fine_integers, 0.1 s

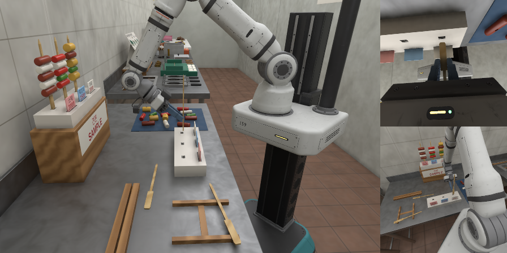R 322 -231 107, -59 48 -65, -63 -77 0, 15. Base. Camera 908 454 451, -63 -67 -39, -73 68 1
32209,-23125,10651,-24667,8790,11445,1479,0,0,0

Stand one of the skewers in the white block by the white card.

32499,-23355,10231,-24671,8792,11438,16,-11,-1,1
